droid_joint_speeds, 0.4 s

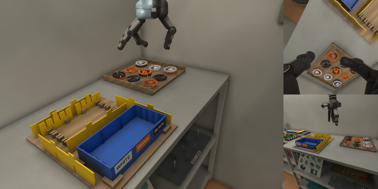R joints 15 28 7 108 -11 43 -42, 688 -116 1122, 3 -7 -100, 75 66 -2, 60, tips 0 -51 176, 30 124 157, 0 32 161, -30 124 157. Torso joints 634. Base. Camera 180 476 1339, 62 -62 -49, -73 -68 -5

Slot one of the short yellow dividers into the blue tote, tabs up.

[-0.47, 0.24, -0.17, -0.29, 0.00, 0.07, 0.84, 0.79, 0.000, 0.034, -0.040, 0.000, 0.000, 0.000, 0.000, -0.016, -0.002, 0.000, 0.000, 0.000, 0.000, 0.000, 0.000, 0.000]
